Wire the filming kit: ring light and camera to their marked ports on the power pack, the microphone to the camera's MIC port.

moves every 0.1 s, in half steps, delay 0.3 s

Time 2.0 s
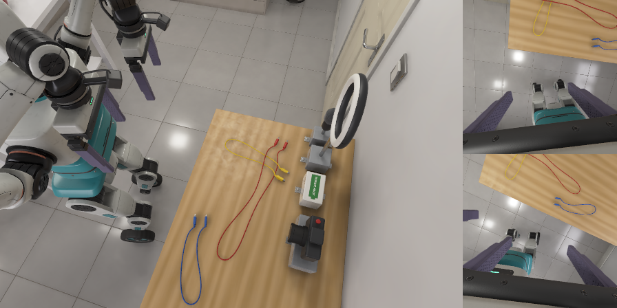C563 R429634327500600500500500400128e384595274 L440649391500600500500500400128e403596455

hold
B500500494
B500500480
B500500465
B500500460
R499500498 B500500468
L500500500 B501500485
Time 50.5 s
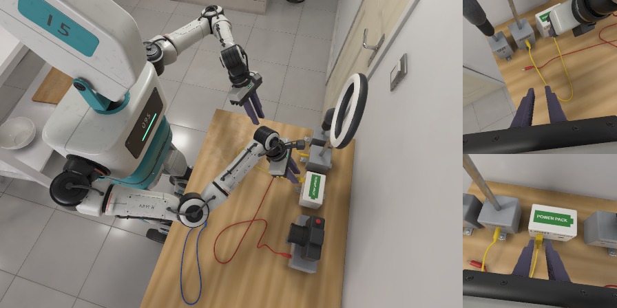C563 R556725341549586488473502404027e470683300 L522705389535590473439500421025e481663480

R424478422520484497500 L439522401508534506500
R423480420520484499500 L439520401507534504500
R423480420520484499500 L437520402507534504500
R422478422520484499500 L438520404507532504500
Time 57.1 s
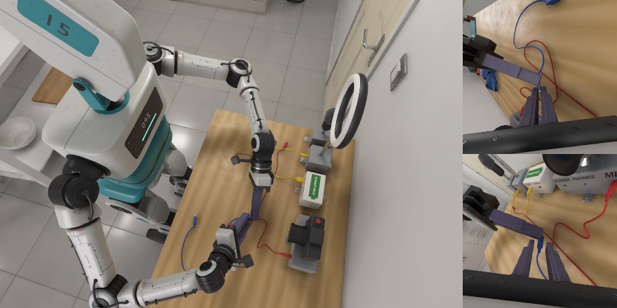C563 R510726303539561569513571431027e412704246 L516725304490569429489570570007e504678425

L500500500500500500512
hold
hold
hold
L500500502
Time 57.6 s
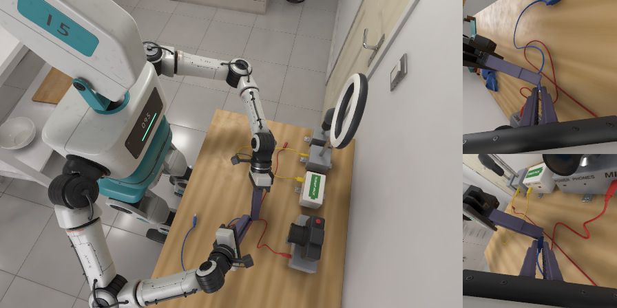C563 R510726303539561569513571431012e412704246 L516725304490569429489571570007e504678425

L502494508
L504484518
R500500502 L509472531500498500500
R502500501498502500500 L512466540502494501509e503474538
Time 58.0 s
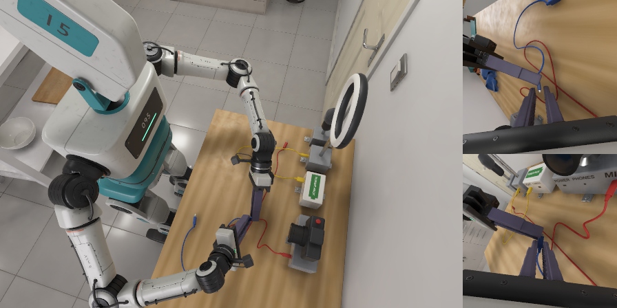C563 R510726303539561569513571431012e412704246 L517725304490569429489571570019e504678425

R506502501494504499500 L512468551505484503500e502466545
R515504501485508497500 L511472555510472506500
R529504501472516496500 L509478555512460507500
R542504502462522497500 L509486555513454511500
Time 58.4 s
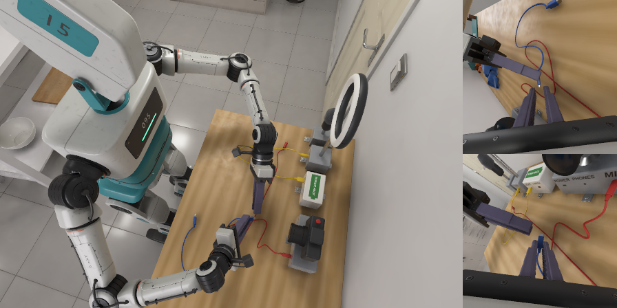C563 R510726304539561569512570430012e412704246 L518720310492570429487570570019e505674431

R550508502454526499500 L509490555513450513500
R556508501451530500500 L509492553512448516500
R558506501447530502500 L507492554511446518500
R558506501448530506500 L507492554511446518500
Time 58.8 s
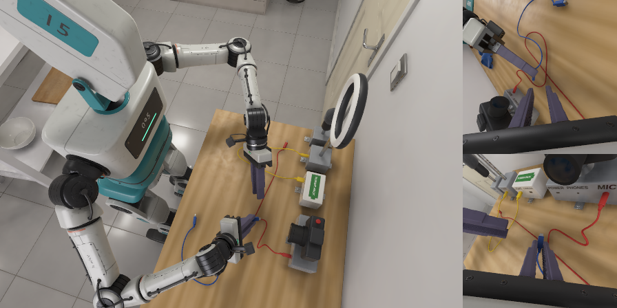C563 R516727304547572551505555417012e417703246 L520715322507575434464563568028e504667441

R559508498456528506500 L509490553507448519500
R558510494465522506500 L509490553505448519500e496478517
R553512491477514506500 L507490554503446520500
R549512488486508503500 L505492554501446520500
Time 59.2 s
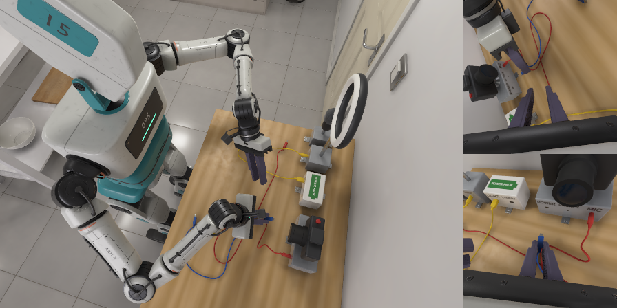C563 R529729304552585509484520403012e438700256 L522713334522582447432552552028e503662445

R536512489 L507490554498446519500
R523510494 L506490552498448519500
R512504497 L508490551496448517500
L508492551492448518500
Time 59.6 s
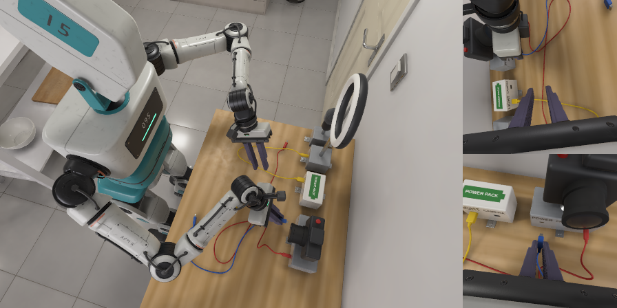C563 R541731303548587486472500404012e452696268 L524711346529586458410539519028e502658449

R500500500 L509492553490446517500
L507492554489446515500
L506492552489448513500e483494533
L506490552487448513500e480494536
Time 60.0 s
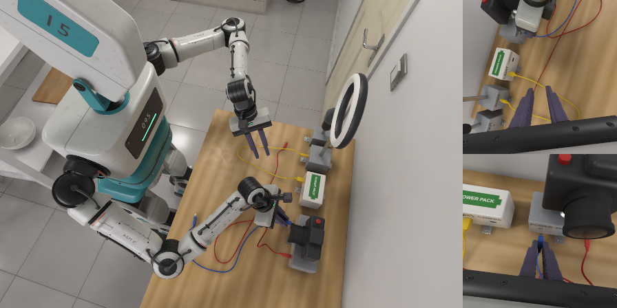C563 R544732302548587486472500404012e453695269 L526708358532589467406526480028e500658455

L506492552486446512500e479496534
L508494550485448508500
L506500544487454505500
L505508536489464505500
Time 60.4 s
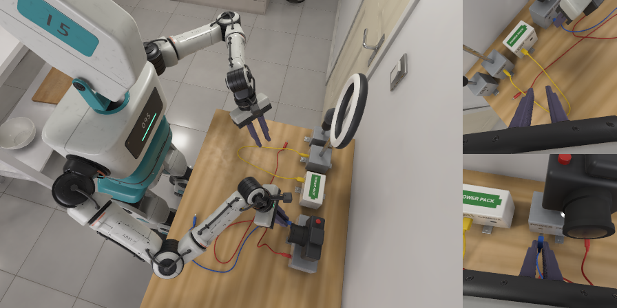C563 R544732302548587486472500404012e453695269 L527706370535589472420513442028e496657463

L504512524493476504500
L503512512496488501500
L501508504498496500500
hold
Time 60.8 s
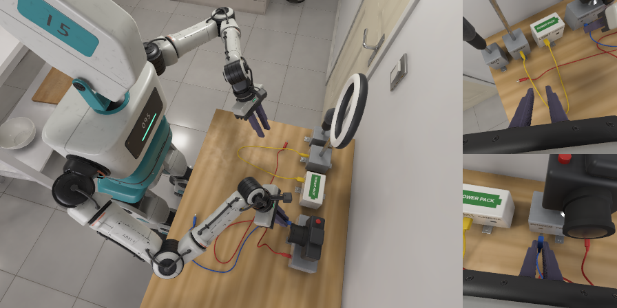C563 R544732302548587486472500404012e453695269 L528706379540589476444502417028e491658469

hold
R507498502
R513498503500500498500
R515498501
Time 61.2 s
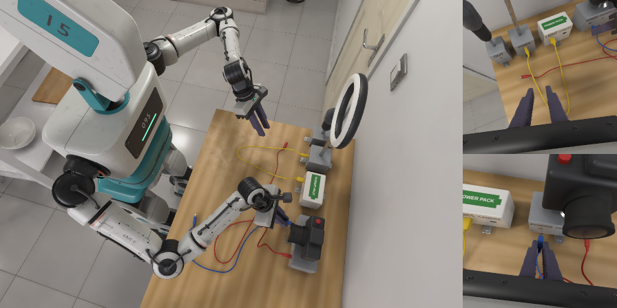C563 R544732302548587486472500404012e453695269 L529708381540588476449500414028e490659471

R512500499
R510500498
R509502496
R511502495
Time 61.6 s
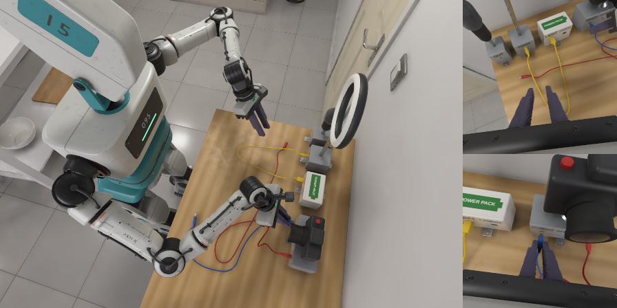C563 R546732302549586486472500404012e454695270 L529708381540588476449500414028e490659471

R513502495
R517502494
R521502493
R521502493
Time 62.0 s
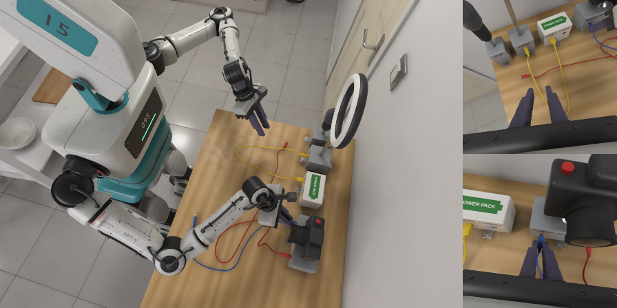C563 R547732302548587486472500404012e455694271 L528708381540588476449500414028e490659471

R519502495
R519502495
hold
hold
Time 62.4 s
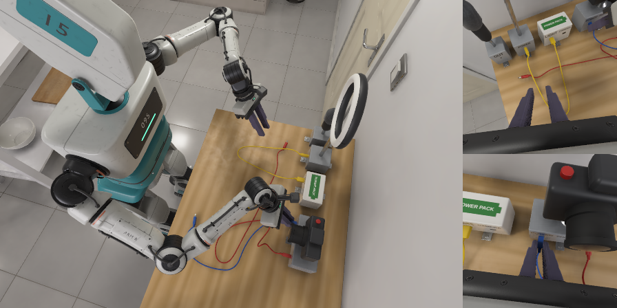C563 R548732301547587486472500404012e456693271 L528708381540588476449500414028e490659471

R512502497
R504500499
R498500500
R492500502
hold
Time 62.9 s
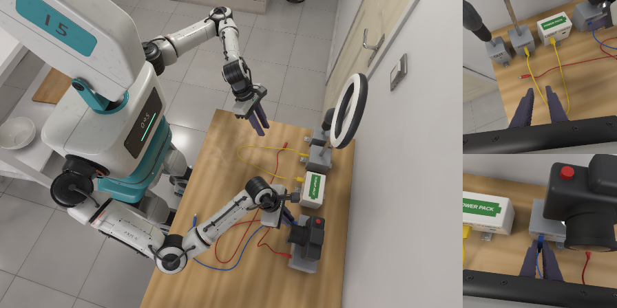C563 R548732301547587486472500404012e456693271 L528708381540588476449500414028e490659471

hold
hold
R493500504500500502512
hold
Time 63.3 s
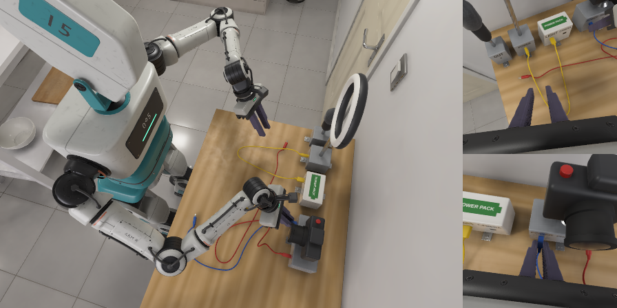C563 R548732301549586486472500404012e455694270 L529708381540588476449500414028e490659471

hold
R494498501
hold
hold
R498494500 L497500495498498500500
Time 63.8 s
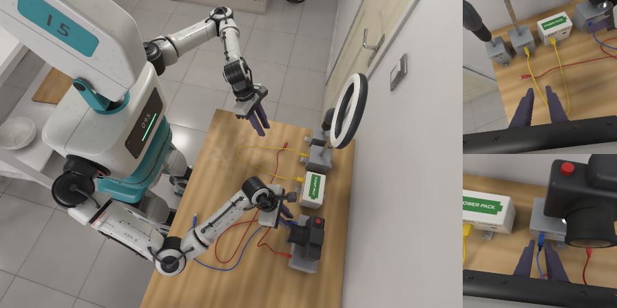C563 R547732302549586486472500404024e455694270 L528708381540588476449500414028e490659471

R494484501 L488498486495496503500
R488470503500498500500 L476492469489492505500
R476458504500494502500 L463488449481488507500
R460456505501482506503e491482469 L453484433474484510500
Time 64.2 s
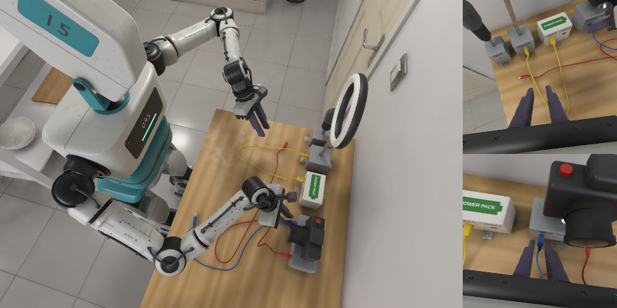C563 R547731302549586486472500404024e455694270 L528708380540588475450499414028e490659471

R442468508504468509500 L444480421468480512500
R428482507505458513500 L442480419468480512500e524504461
R415494506504450518500 L446484429469482509500e520502462
R409502507505444519500 L460486444475484506500e517510469
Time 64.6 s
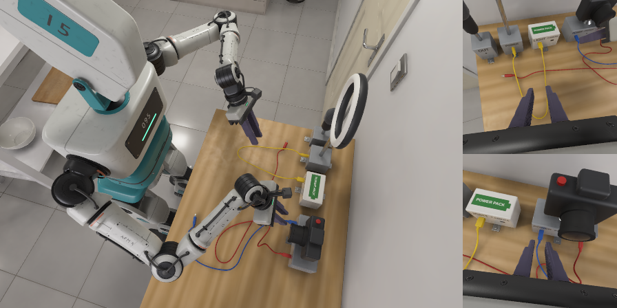C563 R540722303548587492482500402024e454692267 L519705368538586465460481410028e493660466

R408504510503442520500 L473490463482490504500e511508479
R410504509500442518500 L485494481490496502500e504504491
R410504509498442519500 L494498493
R407504508496440519500e481482474
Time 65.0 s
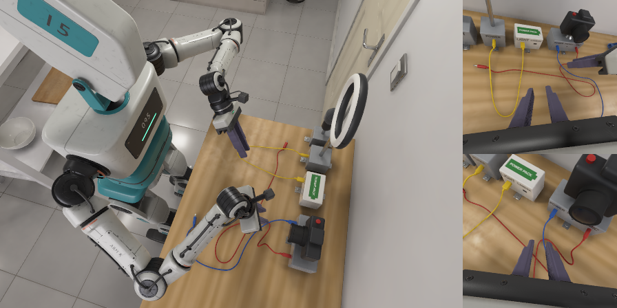C563 R522721304536592511520504402027e445691256 L509702354538580453473461412028e498661458

R407504508494440520500e487470470 L500502500500500502500
R409502507492442518500e491458471
R412500509492442516500e494454477
R410502509489442515500e497448478
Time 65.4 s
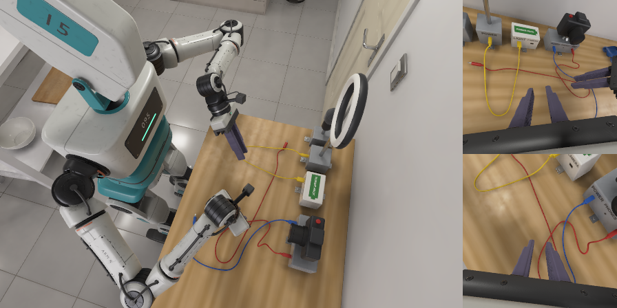C563 R502721306517596520559506420027e439689249 L508701352538579451474458413028e499662457

R409504507487442515500e500452482
R413506506487444513500e506456490
R419510507488448511500e507460494
R431518504490458509500e506474499
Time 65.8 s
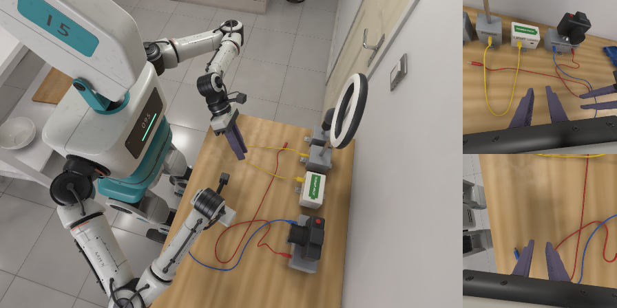C563 R482722308498599515587509452027e437679243 L508701352538579451475458413028e499662457

R450530504491470506500e504498501
R472536503495480503500
R488532503
R496522501
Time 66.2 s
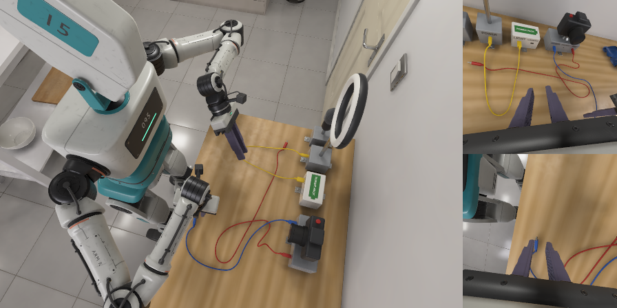C563 R466725309488599503598513484027e438671242 L508701352538579451475458413028e499662457

R500510500
hold
hold
hold
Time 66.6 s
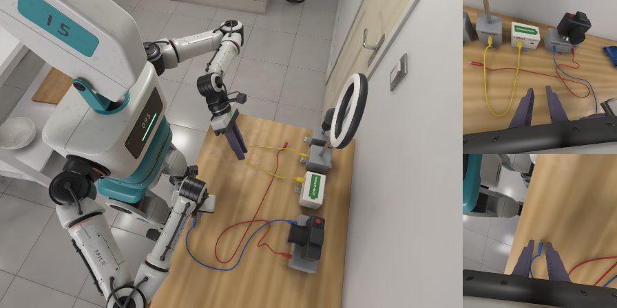C563 R463731309487599501599514490027e438673242 L508701352538579452475458413028e499662457

R500508500500498500500
R498520500
R498530499500498500500
R498536499500496500500
R498530500
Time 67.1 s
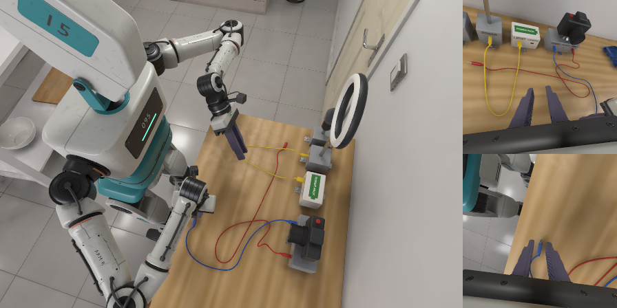C563 R463732309487599501599513491027e438674242 L508701352538579452475458413028e499662457

R498518500500500500473
R500508500
R500502500
hold
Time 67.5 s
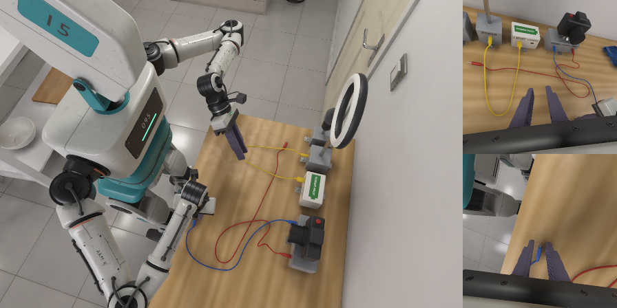C563 R463739309486599501599514493027e437677242 L508701352538579452475458413028e499662457

hold
hold
R500498500
R500488500
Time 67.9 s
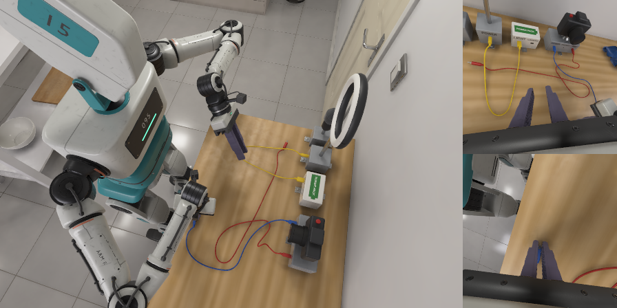C563 R463739309486599501599514492008e437677242 L508701352538579452475458413028e499662457

R500478500
R505464503500504502500
R514456505501510506500
R527460510503520512500
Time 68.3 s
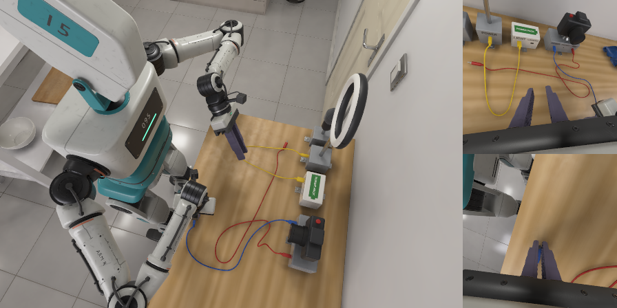C563 R463738309486599501599514492008e437677242 L508701352538579452475458413028e499662457

R538470513502532516500
R550482519505542519500
R559492523507548521500
R563498524509550520500
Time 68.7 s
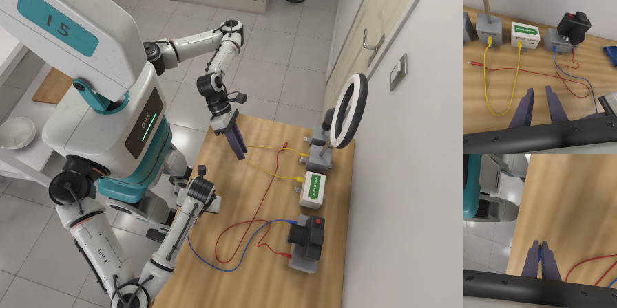C563 R467729311481598504596520481008e440674244 L508701352538579452475458413028e499662457

R563500524512552518500
R563500522514552517500
R563498522516552515500e511506512
R563498524518552514500
